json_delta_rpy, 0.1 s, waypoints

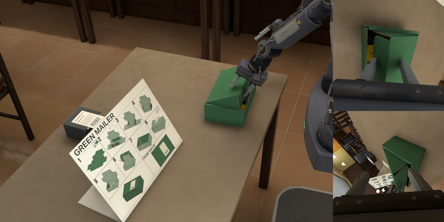R 386 -348 186, 69 53 -50, -65 12 -75, 86. L 437 -92 134, 45 1 -89, 89 0 45, 51. Base. Camera 222 1169 1093, 30 -71 -64, -94 -33 -8

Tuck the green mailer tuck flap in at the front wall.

{"right": {"position": {"x": 0.7, "y": -1.9, "z": 2.0}, "rotation": {"roll": 0.0, "pitch": 0.6, "yaw": 0.1}}, "left": {"position": {"x": -6.4, "y": 3.0, "z": -15.0}, "rotation": {"roll": 0.0, "pitch": -1.2, "yaw": 0.2}, "grip": 0.56}, "base": {"forward": -0.2, "left": -0.3, "turn_left": 0.1}}
